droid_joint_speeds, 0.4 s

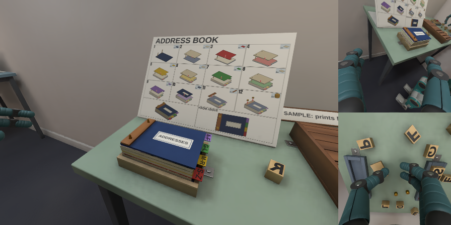R joints 42 114 -54 106 107 -59 17, 341 -540 86, 1 -1 -100, 99 -17 1, 22, tips 0 -20 146, 12 19 147, -12 19 147. L joints 1 28 36 122 -87 86 -126, 362 315 106, 52 -73 -43, -71 -66 26, 126, tips 0 75 145, 12 -74 147, -12 -74 147. Torso joints 456. Base. Head 6 27. Camera 197 10 231, 89 10 -45, 11 -99 0

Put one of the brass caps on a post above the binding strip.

[-0.11, -0.02, -0.18, -0.60, 0.35, 0.06, -0.80, 0.82, 0.000, 0.000, 0.000, 0.000, 0.000, 0.000, 0.000, 0.000, 0.000, 0.00, 0.00, 0.00, 0.00, 0.00, 0.00, 0.00, 0.00, 0.000, 0.000, 0.000, 0.000, 0.000, 0.000, 0.000, 0.000, 0.000, 0.000, 0.000, 0.000, 0.000, 0.00, 0.00]
